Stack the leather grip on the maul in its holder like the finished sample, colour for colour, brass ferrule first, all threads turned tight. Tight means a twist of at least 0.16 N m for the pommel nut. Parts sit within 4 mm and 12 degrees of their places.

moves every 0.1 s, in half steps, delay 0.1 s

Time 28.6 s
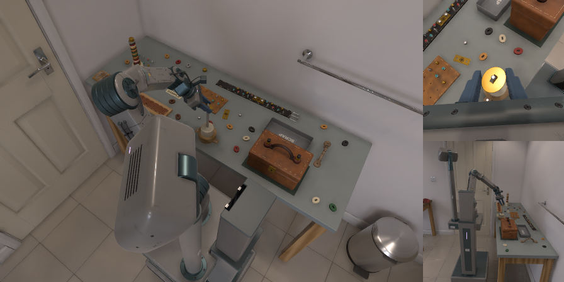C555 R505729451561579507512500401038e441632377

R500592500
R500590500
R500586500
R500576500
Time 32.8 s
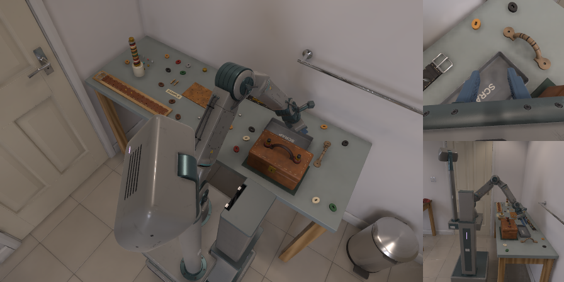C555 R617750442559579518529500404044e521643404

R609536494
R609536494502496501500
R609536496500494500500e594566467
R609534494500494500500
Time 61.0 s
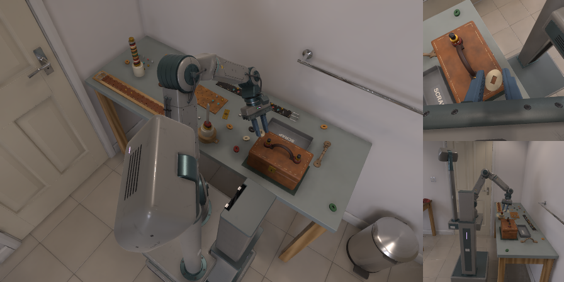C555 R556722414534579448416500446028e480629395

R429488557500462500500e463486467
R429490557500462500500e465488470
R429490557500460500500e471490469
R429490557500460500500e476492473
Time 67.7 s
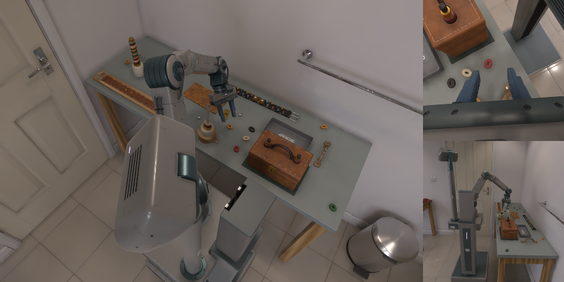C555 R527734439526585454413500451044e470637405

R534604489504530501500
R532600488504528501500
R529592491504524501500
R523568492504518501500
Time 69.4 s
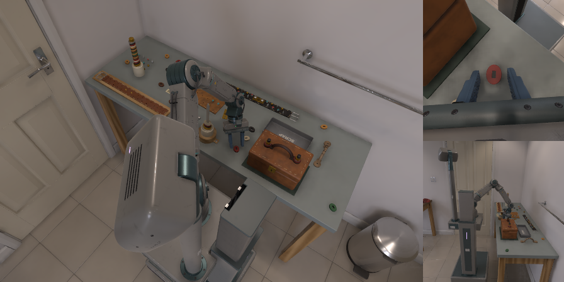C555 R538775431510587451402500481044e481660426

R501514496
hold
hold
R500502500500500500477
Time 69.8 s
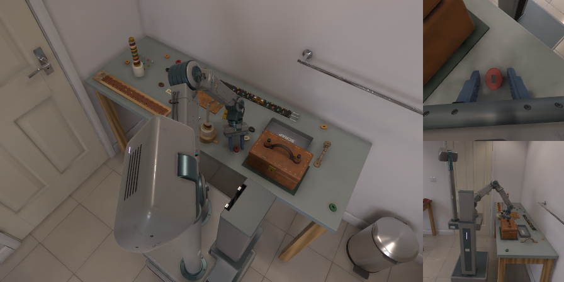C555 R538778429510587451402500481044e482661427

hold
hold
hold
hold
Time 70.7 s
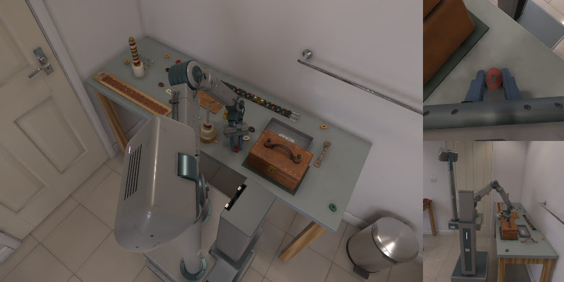C555 R538778429509587451402500481027e483661427

R489424518500492500500
R481412518500484500500
R474402518500476500500
R469396516498470499500
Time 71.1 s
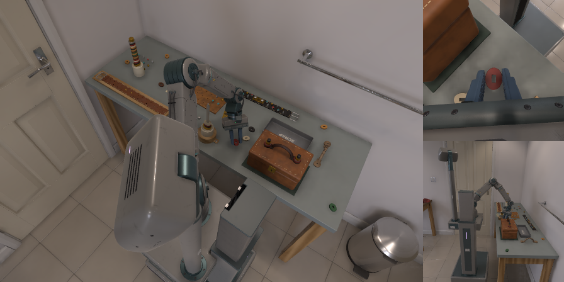C555 R536765432512587452403500475027e479653421

R464394517498468499500
R464396517498466499500
R464402519498464499500e469446431
R464410519500464500500e475454433
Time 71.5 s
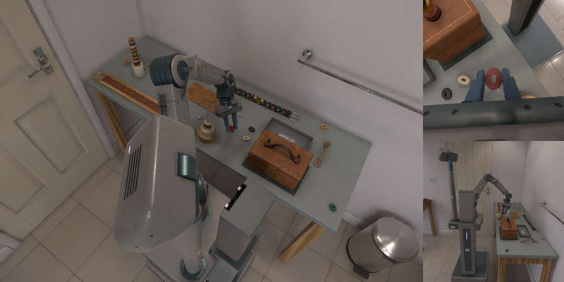C555 R529743436523587456411500454027e472639407

R459424522500464500500
R459436520498462499500
R461448523498462499500
R461454523500462500500
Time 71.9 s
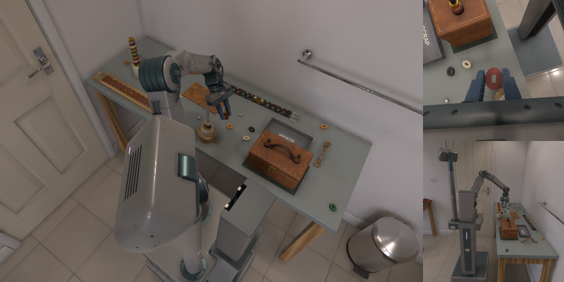C555 R521727440534587464426500432027e468630394

R461458523500464500500
R464462519500466500500
R471472515500474500500
R480482511499482502500
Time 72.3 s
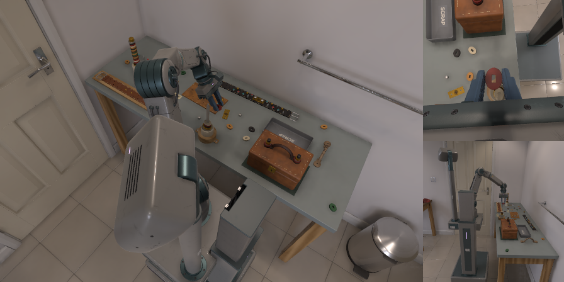C555 R513718445543587474446500416027e467626385

hold
R497498503
hold
hold
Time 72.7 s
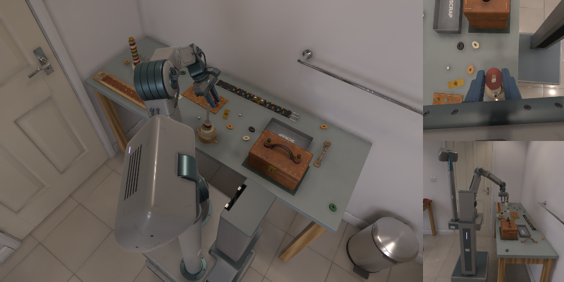C555 R511715446544587477453500412027e467625383

R486504507500498500500
R474506514
R469508516501498498500
R474506512501498498500
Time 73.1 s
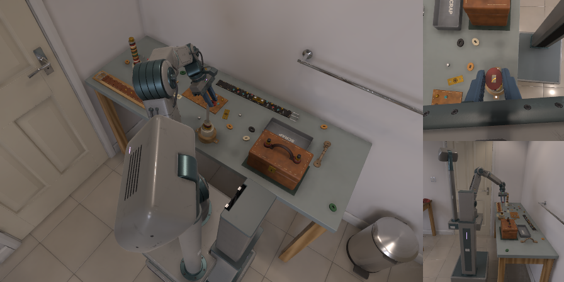C555 R507716448544587477454500411027e466625384

R483504508500498500500
R490502506
R495506503
R498510501
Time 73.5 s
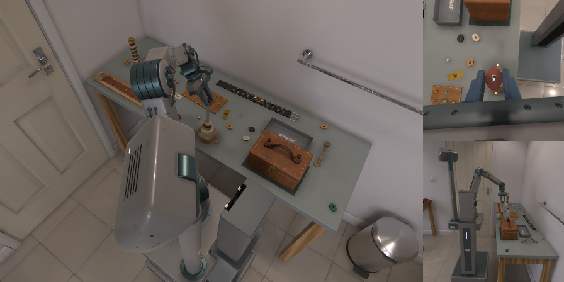C555 R504717450545587478455500411027e464626385

R500512500
R500512500
hold
hold
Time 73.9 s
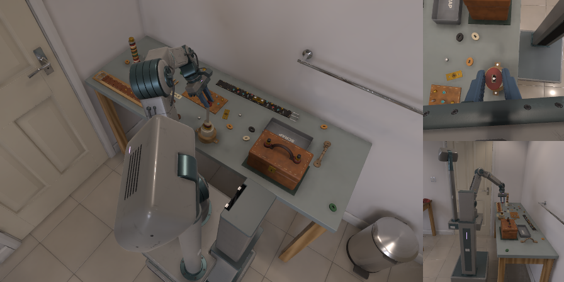C555 R504719450545587478455500411027e463627386

hold
R500510500
R500524500
R500544500
R500560500
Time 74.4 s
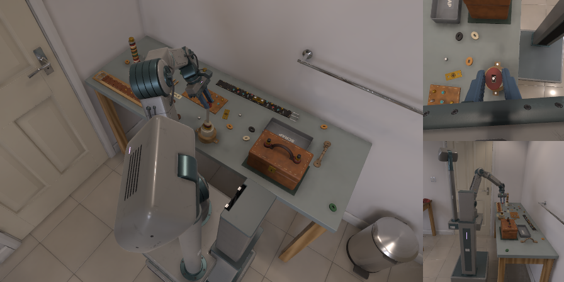C555 R504722450545587478455500411027e463628387

R500576500
R500586500
R500586500
R502580501
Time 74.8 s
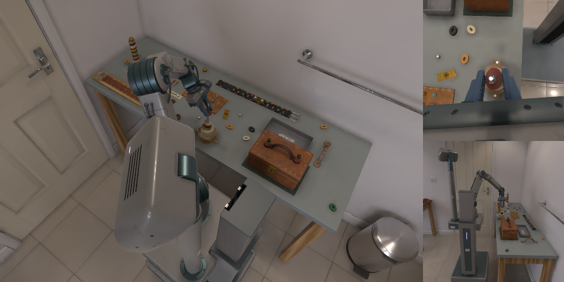C555 R504736450545587477455500411027e460633394

R500558500
R500536500
R500516500
R501506498500500500516
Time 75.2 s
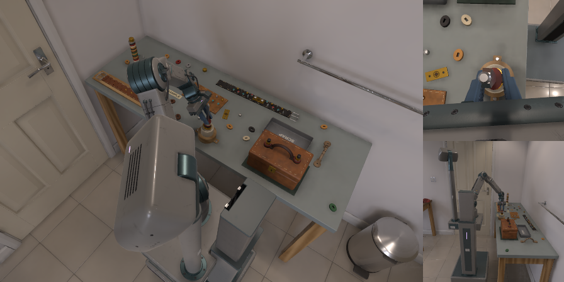C555 R504749450545587478455500411027e457638401

hold
hold
hold
R498496501
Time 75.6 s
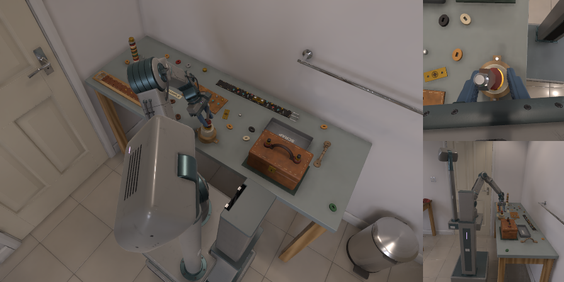C555 R504750449545587478455500411043e457639402

R488476507
R475456514500498500500e491488479
R459450528500494500500
R443462543499490498500
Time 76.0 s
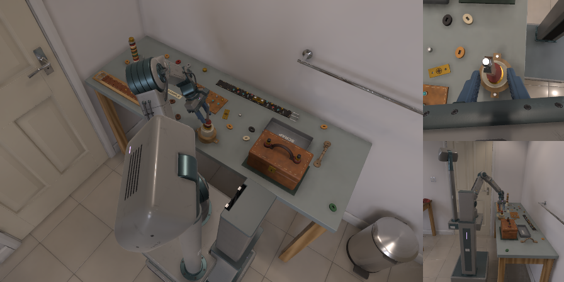C555 R501744451545587478456500410043e457637399

R434494561497482495500
R429524572498476493500
R427540578498472493500
R427544580499472496500
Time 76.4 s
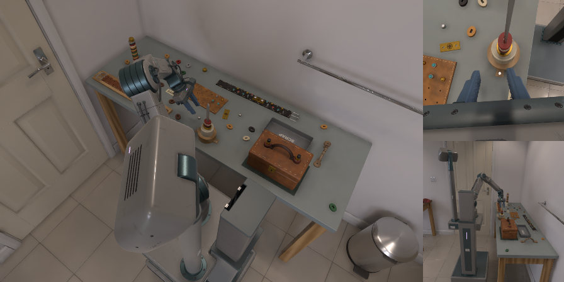C555 R487744464550585483468500405043e451642401

R427544578499472496500
R429542578500472494500
R427542580500470494500
R425544579502470494500
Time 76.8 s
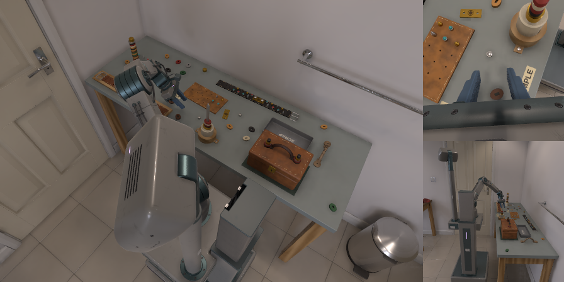C555 R472753480556582493488500401043e443655409

R427544580502472494500
R427542578502472494500
R432540575502474494500
R437536566501476496500
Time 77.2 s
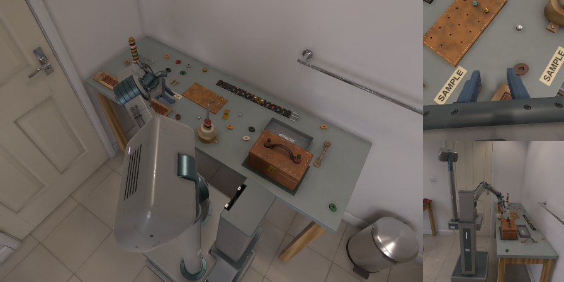C555 R457762496560580504508500400043e437671416

R451528551501482496500
R470516533501486498500
R487508517
R497502505
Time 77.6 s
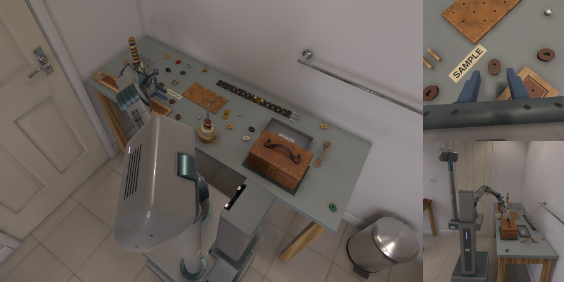C555 R449767506561579512519500402043e435684421

hold
hold
hold
hold
R516516500
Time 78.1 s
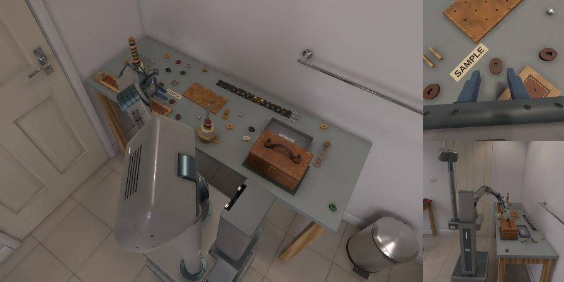C555 R449767506560579512520500402043e435685421

R532534503
R543546503
R536542504e502518507
R524534502
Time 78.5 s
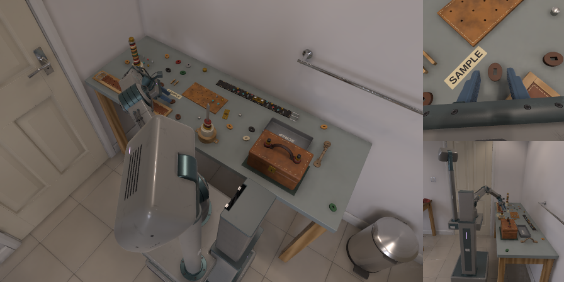C555 R454773506560579512519500402043e436687423

R512526501
R506516500
hold
hold
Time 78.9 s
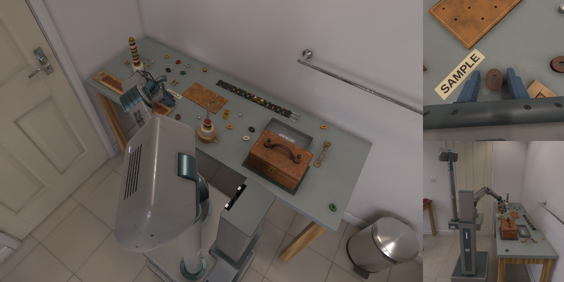C555 R457778507560579512519500402042e436689423

R500504500500500500479
hold
hold
hold
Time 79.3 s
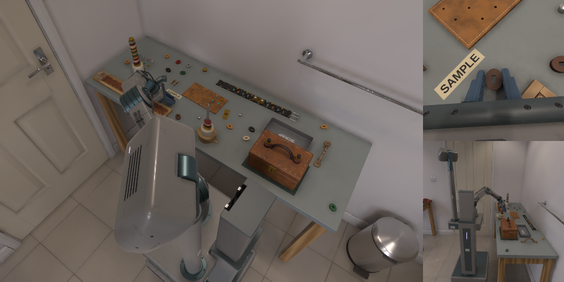C555 R457778507561579512519500402027e436689423

hold
R500504500500500500492
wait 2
R496480499500500500490
R493454496
R503430482500506500500
R520424464500510500500
R540424451500516500500
